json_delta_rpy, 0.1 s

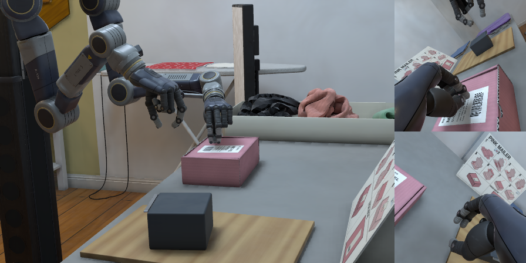R 469 -229 952, 8 1 -100, 100 4 8, 27, tips 15 26 124, 24 68 126, 7 67 125, -10 41 66, -21 39 59. L 517 -12 859, 19 -46 -87, -32 80 -50, 0, tips 15 -50 121, 24 -52 125, 4 -51 124, -10 -42 58, -21 -41 53. Base. Camera 973 -1471 1225, -32 92 -22, 95 32 -4

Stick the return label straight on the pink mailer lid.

{"right": {"position": {"x": -0.3, "y": -0.4, "z": 0.2}}, "left": {"position": {"x": -2.1, "y": -0.2, "z": -3.7}, "index": {"index_x": -0.4, "index_y": 1.4, "index_z": 0.4}, "ring": {"ring_x": -1.0, "ring_y": -1.0, "ring_z": -1.4}}}
